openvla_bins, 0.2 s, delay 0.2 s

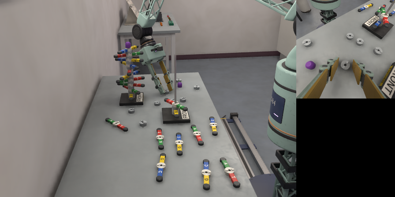R 95 -57 1605, 38 92 -6, -79 29 -55, 50. Camera 645, -4 -91 -41

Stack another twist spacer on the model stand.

128 128 128 128 127 129 29
